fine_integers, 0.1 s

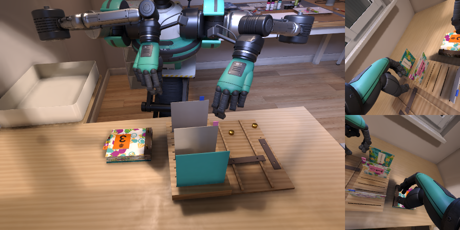R 440 34 217, -4 14 -99, 99 -12 -6, 11, tips 15 34 124, 23 60 125, 7 60 125, -10 40 66, -22 40 59. L 526 229 212, 1 -1 -100, -91 42 -1, 27, tips 15 -25 125, 24 -68 125, 6 -68 125, -10 -40 66, -21 -39 60. Base. Camera 990 154 570, -76 -11 -64, -12 99 -3
43963,3409,21716,-22599,-19857,-921,1139,1462,3355,12449,2346,5992,12515,677,5996,12544,-967,3986,6621,-2169,3952,5905,52608,22934,21183,-16855,26487,-220,2741,1478,-2532,12457,2352,-6772,12510,620,-6775,12533,-952,-4005,6624,-2109,-3933,5968,0,0,0

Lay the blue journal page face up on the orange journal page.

43117,7779,21533,-21699,-22122,-1271,1146,1463,3311,12449,2345,5997,12514,674,5968,12575,-969,3978,6618,-2156,3954,5913,53320,27619,21009,-19013,24930,-120,2733,1463,-2540,12457,2350,-6775,12509,619,-6723,12539,-956,-4004,6630,-2090,-3944,5973,1,-19,-4
